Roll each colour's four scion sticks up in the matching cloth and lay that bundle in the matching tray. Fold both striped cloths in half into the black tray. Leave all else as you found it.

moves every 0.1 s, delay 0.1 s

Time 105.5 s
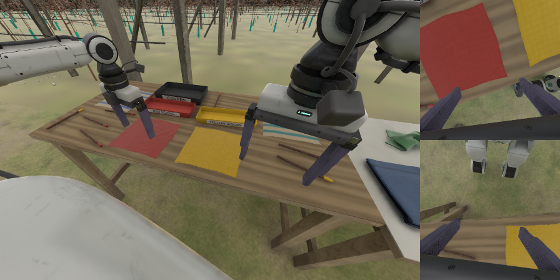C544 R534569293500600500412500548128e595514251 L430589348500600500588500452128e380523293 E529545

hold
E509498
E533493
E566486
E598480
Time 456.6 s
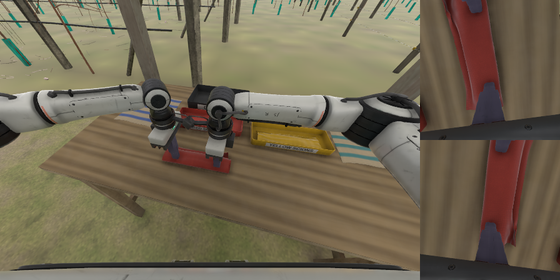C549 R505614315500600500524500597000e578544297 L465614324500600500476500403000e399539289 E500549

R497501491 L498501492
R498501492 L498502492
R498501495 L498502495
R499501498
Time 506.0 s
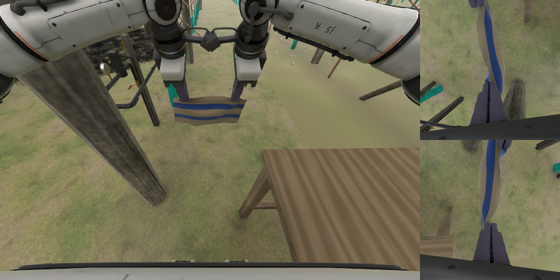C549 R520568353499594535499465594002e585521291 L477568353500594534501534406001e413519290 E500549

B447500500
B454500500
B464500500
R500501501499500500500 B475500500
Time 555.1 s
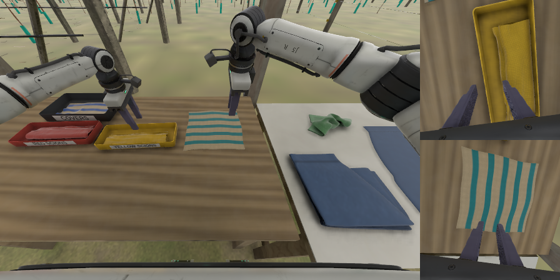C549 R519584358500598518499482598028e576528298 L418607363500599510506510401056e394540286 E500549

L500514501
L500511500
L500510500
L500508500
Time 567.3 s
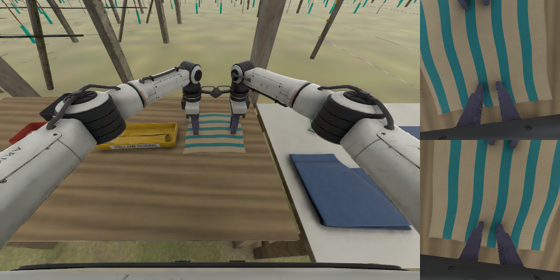C549 R525617364500600500499500600028e563544300 L483617363500600501500501400028e443544299 E500549

R500502499499500500497 L499503498499500500500
hold
hold
R500502500500500500509
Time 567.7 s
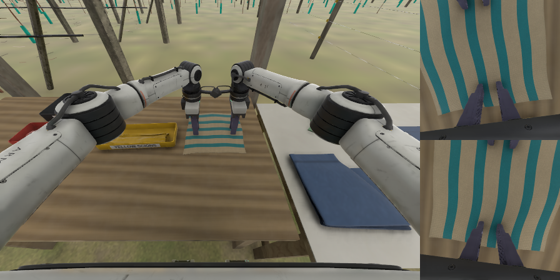C549 R525617364500600500499500600025e563544300 L482617363500600500500500400028e443544299 E500549

hold
hold
hold
hold
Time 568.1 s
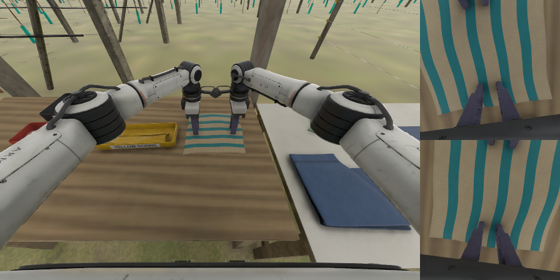C549 R525617364500600500499500600027e563544300 L482617363500600500500500400028e443544299 E500549

hold
hold
R500502500500500500496 L500502500499500500495
hold
hold
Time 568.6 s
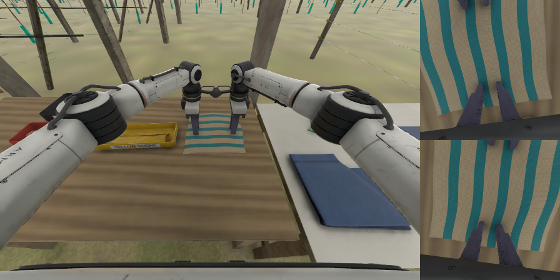C549 R525617364500600500499500600027e563544300 L483617363500600500500500400028e444544299 E500549

hold
hold
hold
R500502500500500500497 L499503499500500500497
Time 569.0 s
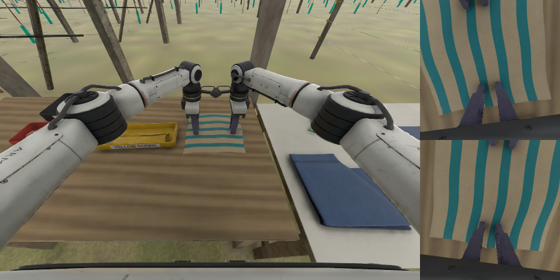C549 R525617364500600500499500600023e563544300 L483617363500600500500500400023e444544299 E500549

hold
hold
hold
R500502500499500500496 L500502500499500500496
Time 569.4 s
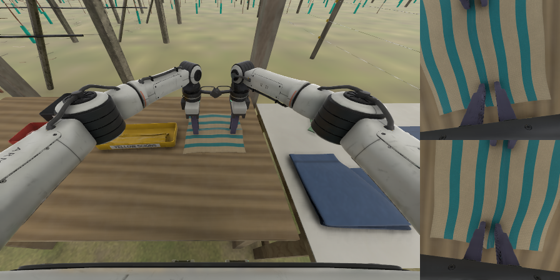C549 R525617364500600500499500600020e564544300 L482617363500600500500500400020e443544299 E500549

hold
hold
hold
R500502500500500500496 L499503500500500500496
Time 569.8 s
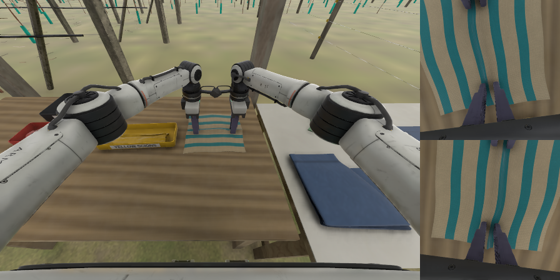C549 R525617364500600500499500600016e563544300 L483617363500600500500500400016e444544299 E500549

hold
hold
hold
R501502500500501500497 L499502500500500500497
hold
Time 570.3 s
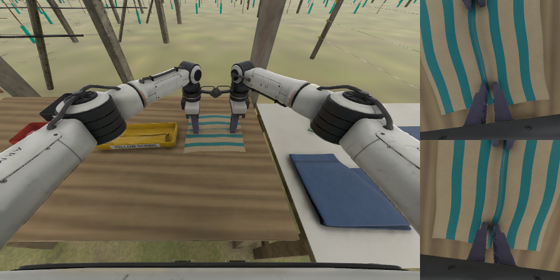C549 R525617364500600500499500600010e564544300 L483617363500600500500500400010e443544299 E500549

hold
hold
R501502500500500499497 L499503500499500500497
L499503500499500500505
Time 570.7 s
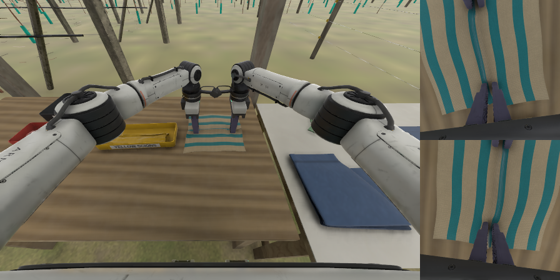C549 R525617364500600500500500600004e564544300 L483617363501600500500500400005e444544299 E500549

R501502500499500500504 L499503500500499501503
hold
R501502500500500500497 L499502500500500500497
hold
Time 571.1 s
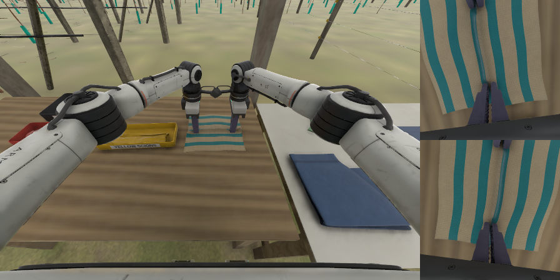C549 R525617364499600500500500600006e564544300 L483617363500600500501500400006e443544299 E500549

R501502500500500499497
R501502500500500499505
R501502500500500500495 L499503500
hold
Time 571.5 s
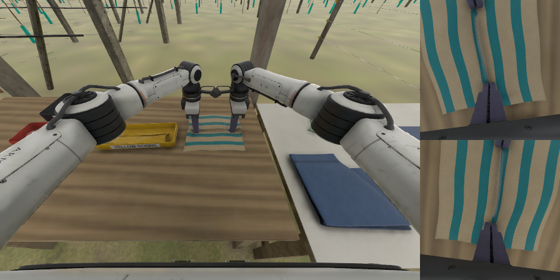C549 R525617364500600500500500600004e564544300 L483617363500600500501500400002e443544299 E500549

hold
hold
hold
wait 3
R501496500501499499500 L499496500501500501500
